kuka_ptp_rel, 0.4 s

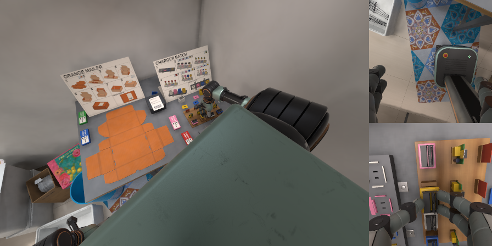R joints -13 46 92 45 -77 20, 365 -485 83, 4 -1 -100, 95 -31 4, 17, tips 0 -17 145, 12 17 146, -12 17 146. L joints -30 15 134 13 -102 100, 250 269 141, 0 0 -100, 0 -100 0, 126, tips 0 75 145, 12 -74 147, -12 -74 147. Torso joints 869. Base. Camera 99 -47 816, 36 -35 -86, -69 -72 0

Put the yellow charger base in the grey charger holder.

R: PTP_REL {A1 -1.47, A2 3.61, A3 3.32, A4 2.91, A5 -0.56, A6 2.74}
R: GRIP(2.3)
